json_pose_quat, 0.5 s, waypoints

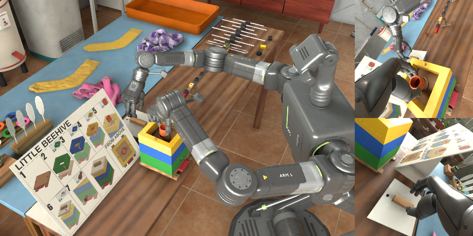R 663 -287 86, 0 0 -100, 55 83 0, 36, tips 15 21 125, 24 72 125, 6 72 125, -10 40 66, -22 39 60. L 557 -74 189, 0 0 -100, -32 95 0, 30, tips 16 -22 124, 24 -68 126, 7 -68 125, -10 -42 56, -22 -42 51. Base. Camera 586 841 1050, -6 -74 -67, -100 8 0
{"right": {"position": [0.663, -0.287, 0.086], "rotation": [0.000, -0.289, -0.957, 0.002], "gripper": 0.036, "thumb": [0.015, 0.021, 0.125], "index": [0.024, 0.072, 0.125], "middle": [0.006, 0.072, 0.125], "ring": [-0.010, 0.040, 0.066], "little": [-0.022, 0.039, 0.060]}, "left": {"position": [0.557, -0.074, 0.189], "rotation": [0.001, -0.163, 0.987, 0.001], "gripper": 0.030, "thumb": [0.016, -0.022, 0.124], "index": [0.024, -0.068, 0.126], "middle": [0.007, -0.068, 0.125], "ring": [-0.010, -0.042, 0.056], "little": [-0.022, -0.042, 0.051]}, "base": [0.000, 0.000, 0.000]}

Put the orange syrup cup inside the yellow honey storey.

{"right": {"position": [0.663, -0.287, 0.087], "thumb": [0.015, 0.021, 0.124]}, "left": {"position": [0.558, -0.074, 0.172], "rotation": [0.000, -0.163, 0.987, 0.000], "gripper": 0.016, "thumb": [0.017, -0.038, 0.121], "index": [0.023, -0.059, 0.124], "middle": [0.006, -0.061, 0.123], "little": [-0.021, -0.041, 0.051]}}
